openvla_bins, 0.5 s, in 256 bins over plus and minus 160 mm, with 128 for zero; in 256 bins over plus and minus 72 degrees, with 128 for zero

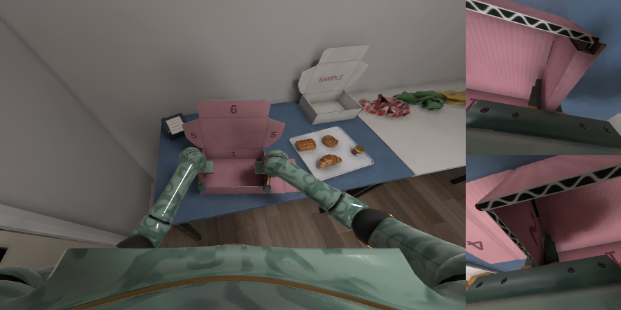R 144 72 726, 0 21 98, -100 1 -1, 9. L -136 77 720, -1 28 96, -100 2 -1, 9. Base. Head 0 55. Camera 653, 0 -57 -82

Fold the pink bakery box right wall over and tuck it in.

133 96 64 127 128 129 110 128 127 126 128 128 128 1 128 128 128 128 128
